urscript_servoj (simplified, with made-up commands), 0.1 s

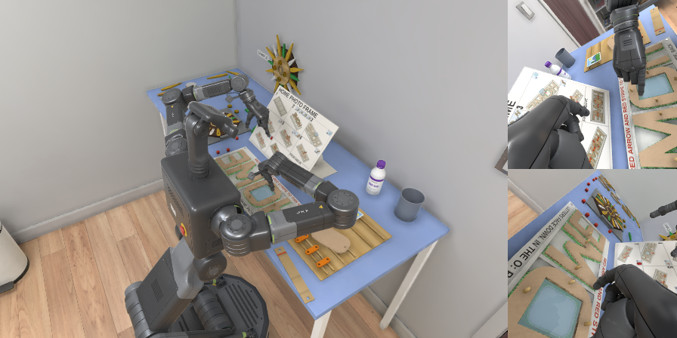R joints 98 20 -93 121 69 -52 23, 335 96 82, 18 2 -98, 11 99 4, 57, tips 15 -2 124, 15 95 125, 6 44 74, -10 40 66, -21 39 60. L joints 116 74 -91 108 121 -75 -30, 402 285 207, 0 0 -100, -42 91 0, 72, tips 15 12 123, 15 -105 124, 6 -44 75, -9 -40 66, -21 -39 59. Torso joints 275. Base. Camera -252 -777 1068, 39 65 -66, 86 -51 0
right: servoj([1.7029, 0.3464, -1.6249, 2.1122, 1.1976, -0.9162, 0.4027])
right: rq_move(105)
right: set_thumb([0.015, -0.002, 0.124])
right: set_index([0.015, 0.095, 0.125])
right: set_middle([0.006, 0.044, 0.074])
right: set_ring([-0.010, 0.040, 0.066])
right: set_little([-0.021, 0.039, 0.060])
left: servoj([2.0236, 1.2980, -1.5955, 1.8780, 2.1057, -1.3156, -0.5176])
left: rq_move(64)
left: set_thumb([0.015, 0.012, 0.123])
left: set_index([0.015, -0.105, 0.124])
left: set_middle([0.006, -0.044, 0.075])
left: set_ring([-0.009, -0.040, 0.066])
left: set_little([-0.021, -0.039, 0.059])
set_torso([0.275])
set_base([0.000, 0.000, 0.0000])

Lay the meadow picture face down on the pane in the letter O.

right: servoj([1.7027, 0.3550, -1.6254, 2.1102, 1.2043, -0.9121, 0.3903])
right: rq_move(99)
right: set_thumb([0.015, -0.004, 0.124])
right: set_index([0.015, 0.097, 0.125])
right: set_ring([-0.010, 0.040, 0.065])
right: set_little([-0.021, 0.039, 0.059])
left: rq_move(82)
left: set_thumb([0.015, 0.004, 0.124])
left: set_index([0.015, -0.101, 0.125])
left: set_middle([0.007, -0.044, 0.074])
left: set_ring([-0.010, -0.040, 0.065])
left: set_little([-0.021, -0.039, 0.060])
